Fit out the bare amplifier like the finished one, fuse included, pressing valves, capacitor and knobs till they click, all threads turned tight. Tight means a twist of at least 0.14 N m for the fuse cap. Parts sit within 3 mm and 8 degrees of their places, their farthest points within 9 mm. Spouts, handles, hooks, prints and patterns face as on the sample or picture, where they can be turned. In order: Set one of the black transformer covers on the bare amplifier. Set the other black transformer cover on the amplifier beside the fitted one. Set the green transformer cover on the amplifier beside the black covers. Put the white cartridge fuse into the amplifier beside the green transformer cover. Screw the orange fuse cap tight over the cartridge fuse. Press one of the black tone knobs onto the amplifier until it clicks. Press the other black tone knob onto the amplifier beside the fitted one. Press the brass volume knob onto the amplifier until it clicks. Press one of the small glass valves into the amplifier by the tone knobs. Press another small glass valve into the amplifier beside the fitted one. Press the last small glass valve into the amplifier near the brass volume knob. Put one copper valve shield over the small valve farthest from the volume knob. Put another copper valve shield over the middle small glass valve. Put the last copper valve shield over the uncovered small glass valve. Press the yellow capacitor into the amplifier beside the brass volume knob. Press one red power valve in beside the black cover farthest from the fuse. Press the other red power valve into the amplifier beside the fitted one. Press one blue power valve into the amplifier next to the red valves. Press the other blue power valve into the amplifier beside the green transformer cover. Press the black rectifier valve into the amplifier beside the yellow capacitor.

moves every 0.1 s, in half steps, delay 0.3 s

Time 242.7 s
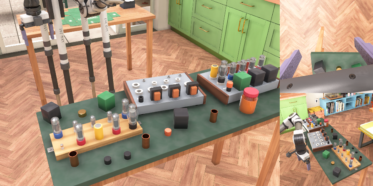C533 R383622545500600499578500563110e470573568

hold
B504499499
B513496495
B527492490
B539489486
B549486482
B556483479
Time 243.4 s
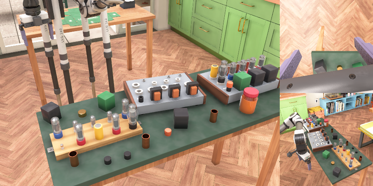C533 R383621543500600499578500562110e470573565

B560482478
B560482478
B556483480
B549485482
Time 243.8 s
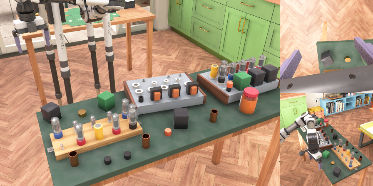C533 R384621521500600499582500557110e471573542

B540488485
B529492489
B517496494
hold
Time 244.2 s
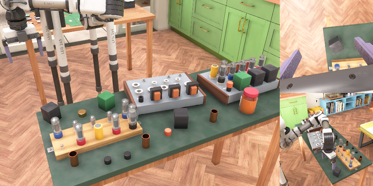C533 R383622499500600499585500553110e471573514

hold
hold
hold
hold
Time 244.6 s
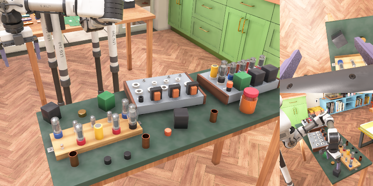C533 R383622493500600499586500551110e471573504

hold
hold
R511502494500498500465
R522510487502494501500
R533538481502490501500
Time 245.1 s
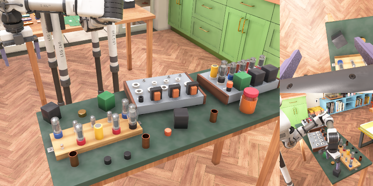C533 R382622493500600499586500551110e471573504

R539568477500488500500
R542584474500488500500
R542584476500488500500
R544584476500488500500
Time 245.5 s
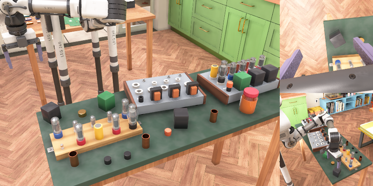C533 R387625491500600500584500555098e475576505

R544584476500488500500
R542584474500488500500
R537580476500488500500
R527566485500490500500
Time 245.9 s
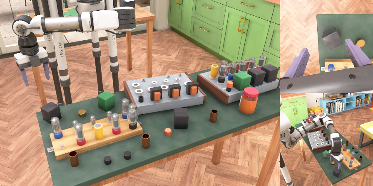C533 R395641486500600500579500561075e484584506

R516548491
R506526496498498499500
R503508499
hold
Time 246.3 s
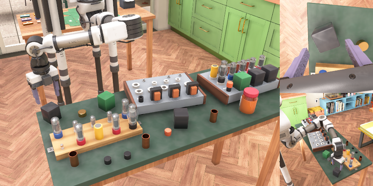C533 R404660481500600500573500568075e489593508

hold
R494502500500488500500
R489510502500480500500
R493524502500482500500
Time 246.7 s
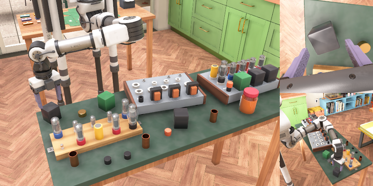C533 R405664480500600500572500569075e490594508

R497534501500488500500
R500536500
R500530500500500500460
R500518500500500500460
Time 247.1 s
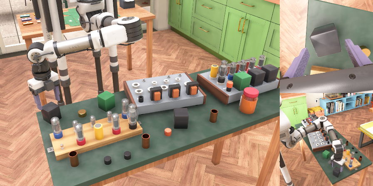C533 R403666481500600500565500576075e489595507

R500508500500500500460
R500502500
R500500500500500500460
R500500500500500500490
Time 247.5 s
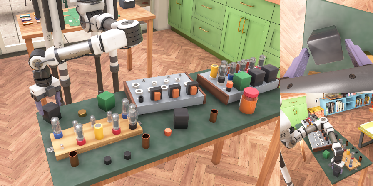C533 R403672480500600500563500578075e488598506

R500500500500500500490
R500500500500500500490
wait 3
R502472501500492500500
R510446502500482500500
R528432505500470500500
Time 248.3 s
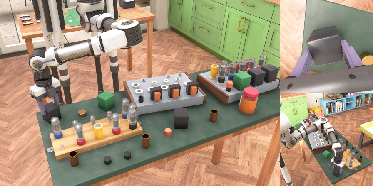C533 R403672480500600500563500578057e488598506

R546430507500464500500
R565442510500462500500
R578458513502462501500
R585472514502460501500
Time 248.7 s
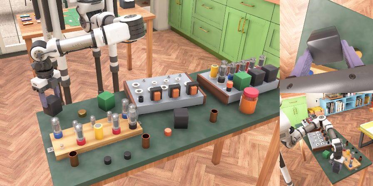C533 R408661481500600500549500587057e491593509

R587480515501460498500
R587482515501462498500
R587482515500462500500
R589484515500462500500
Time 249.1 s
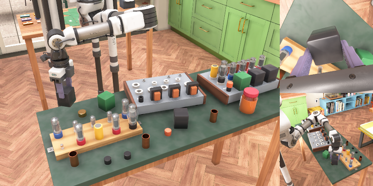C533 R422653484499600500526500597057e504587522

R589484515501462498500
R587484515501462498500
R587484515500462500500
R589484515500460500500
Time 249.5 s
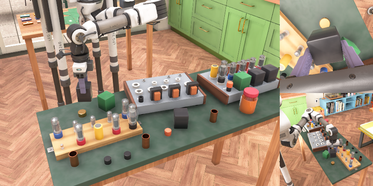C533 R444649488500600500493500600057e515584539

R589484515500460500500
R587484515501462498500
R587484513501462498500
R589484513500462500500e511502566
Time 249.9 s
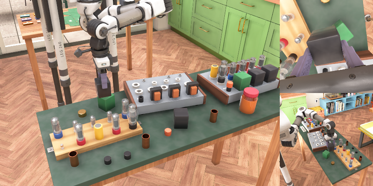C533 R460646491500600500468500595057e522582556

R589484515500462500500
R589484515500462500500
R587484513500462500500
R587484513500460500500
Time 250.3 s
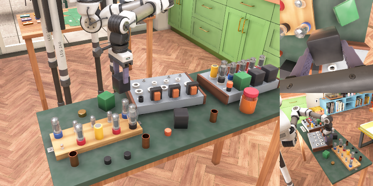C533 R482643494500600500439500580057e525581572

R589484515501460498500
R589484515501462498500
R587482515500462500500
R587484513500462500500
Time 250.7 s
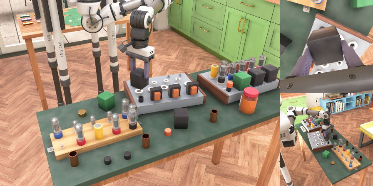C533 R501640498500600500419500558057e525581583

R589484513501462498500
R589484515501462498500
R589484515500460500500
R589486515500460500500
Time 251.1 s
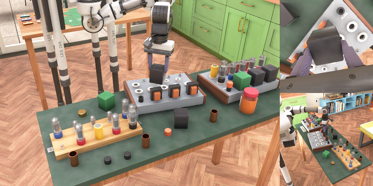C533 R518636501500600500407500536057e524579591

R589488513500462500500
R587498513501462498500
R583510513501462498500
R561528509501468498500
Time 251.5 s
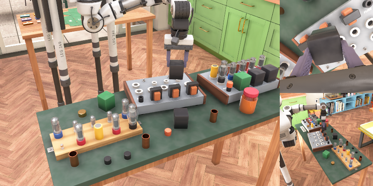C533 R539633505499600500400499504057e524578593

R535536505498476499500
R514526501498486499500
hold
hold
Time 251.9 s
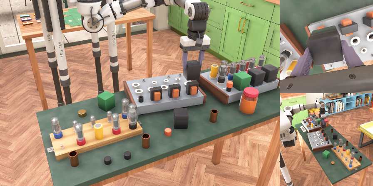C533 R554637507500600500402500478057e524580592

hold
hold
R505500510
R508502518501502498500
R506516513
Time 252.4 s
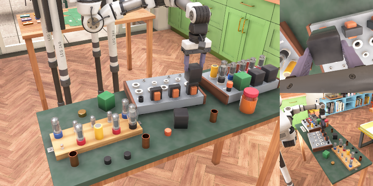C533 R556639507500600500403500474057e525582592

R503532503
R500538500
R500538500
R499536502
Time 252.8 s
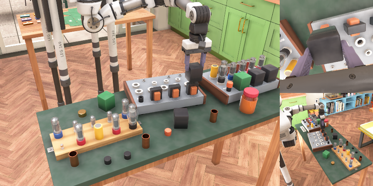C533 R557641510501600500403501475057e525582594

R500534500
R500544500
R500560500
R499572502
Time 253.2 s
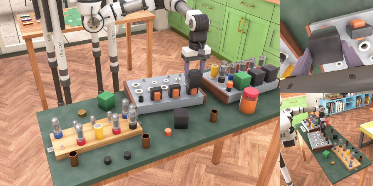C533 R557648510501600500403501475057e526585594

R497580507
R500534504
hold
hold
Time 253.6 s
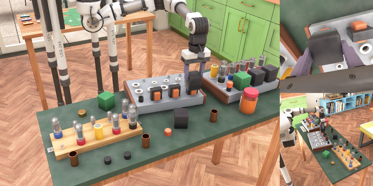C533 R557650509501600500403501475057e527589594

hold
R500502500502500501511
hold
hold
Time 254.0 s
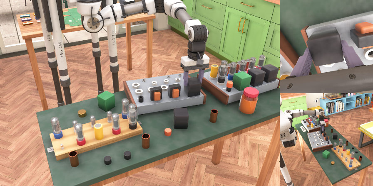C533 R557659510501600499403501475057e527591595

hold
hold
hold
R499468497
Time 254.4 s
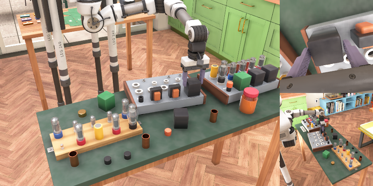C533 R557659510501600500403501475068e527591594

R497438492500500500507
R488424476
R481432456
R471470431502506501500
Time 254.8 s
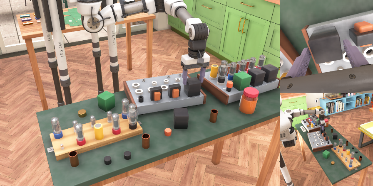C533 R557654509501600500403501475068e527590594

R464512415500514500500
R462542410500518500500
R464554411500520500500
R463562413500522500500
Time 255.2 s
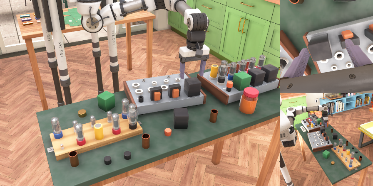C533 R552644498500600501402501478075e526584586

R466560416498522499500
R473556436498516499500
R484546459500512500500
R492526482
